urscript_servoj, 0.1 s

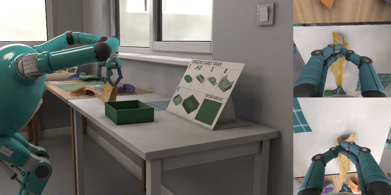R joints 128 55 -72 94 101 -98 -112, 537 -90 116, -1 0 -100, -100 0 1, 0, tips 0 -8 145, 12 4 146, -12 3 147. L joints 144 61 -98 97 -67 82 62, 537 116 116, 0 -1 -100, 100 0 0, 0, tips 0 5 143, 12 -6 144, -12 -3 146. Torso joints 272. Base. Camera 11 -1948 365, 36 92 -17, 93 -36 -1
servoj([2.2259, 0.9669, -1.2548, 1.6411, 1.7673, -1.7031, -1.9476]) # right
rq_move(255) # right
set_thumb([0.000, -0.008, 0.145]) # right
set_index([0.012, 0.004, 0.146]) # right
set_middle([-0.012, 0.003, 0.147]) # right
servoj([2.5201, 1.0707, -1.7032, 1.6929, -1.1771, 1.4373, 1.0852]) # left
rq_move(255) # left
set_thumb([0.000, 0.005, 0.143]) # left
set_index([0.012, -0.006, 0.144]) # left
set_middle([-0.012, -0.003, 0.146]) # left
set_torso([0.272])
set_base([0.000, 0.000, 0.0000])

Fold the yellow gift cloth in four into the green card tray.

servoj([2.2359, 0.9524, -1.2520, 1.5820, 1.7623, -1.7197, -1.9889]) # right
rq_move(254) # right
set_thumb([0.000, 0.008, 0.137]) # right
set_index([0.012, -0.007, 0.141]) # right
set_middle([-0.012, -0.010, 0.141]) # right
servoj([2.5201, 1.0459, -1.6958, 1.6287, -1.1713, 1.4598, 1.0518]) # left
set_thumb([0.000, -0.006, 0.137]) # left
set_index([0.012, 0.001, 0.141]) # left
set_middle([-0.012, 0.009, 0.140]) # left
